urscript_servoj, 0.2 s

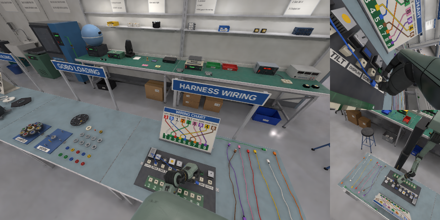R joints 86 -13 111 -37 -63 7, -23 -408 876, -53 1 -85, -13 -99 6, 11, tips 20 35 149, 21 77 150, 8 53 90, -13 48 80. Torso joints 753. Base. Head -68 42. Camera 61 -78 1740, 27 -69 -67, -93 -37 0
servoj([1.5080, -0.2277, 1.9402, -0.6477, -1.0974, 0.1290])
rq_move(231)
set_thumb([0.020, 0.035, 0.149])
set_index([0.021, 0.077, 0.150])
set_middle([0.008, 0.053, 0.090])
set_ring([-0.013, 0.048, 0.080])
set_torso([0.753])
set_base([0.000, 0.000, 0.0000])
set_head([-1.1946, 0.7343])

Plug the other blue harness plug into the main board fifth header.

servoj([1.4776, -0.2233, 1.8956, -0.7365, -1.0894, 0.1685])
rq_move(232)
set_index([0.020, 0.077, 0.150])
set_middle([0.008, 0.053, 0.089])
set_ring([-0.013, 0.048, 0.079])
set_head([-1.1931, 0.7345])
